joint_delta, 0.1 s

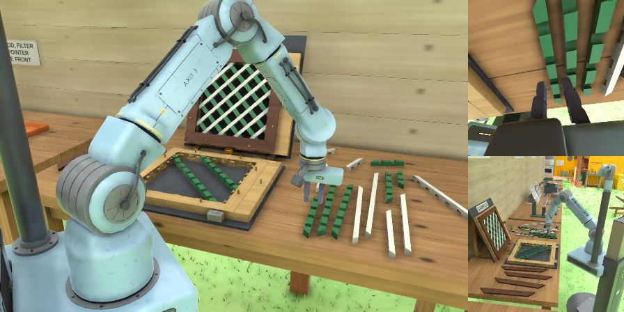R joints -20 45 -20 103 13 42 -66, 574 59 58, 0 0 -100, 67 -75 0, 23. Torso joints 516. Base. Camera -24 -606 524, 45 81 -37, 87 -49 0

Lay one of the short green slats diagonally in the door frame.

R495511492501517488493500 B500500500
